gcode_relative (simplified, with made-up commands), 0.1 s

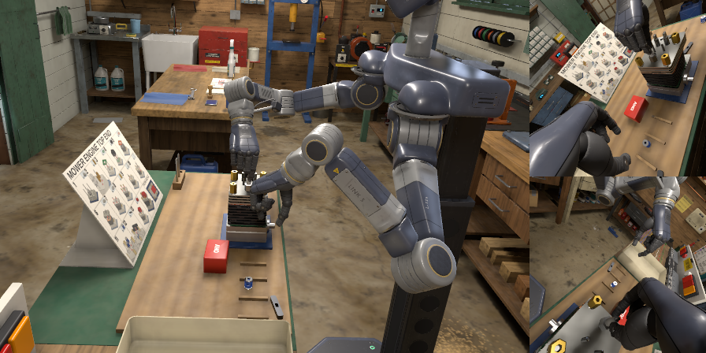R 444 25 217, 0 -1 -100, -18 98 -1, 0, tips 12 37 123, 16 57 125, 7 44 70, -10 40 62, -21 39 56. L 394 266 223, 0 0 -100, -82 57 0, 19, tips 14 -24 124, 15 -72 125, 6 -44 74, -10 -40 66, -21 -39 60. Base. Camera 457 1158 722, -4 -91 -41, -100 2 6

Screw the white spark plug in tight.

T1 G91 G1 X-0.1 Y0.0 Z-0.9 A0.0 B-0.2 C-10.5 S0.0
T1 M100 (thumb) 1.2 -0.3 0.6
T1 M100 (middle) 0.0 0.1 -1.7
T2 G91 G1 X0.0 Y0.0 Z0.0 A0.0 B0.0 C0.0 S18.9
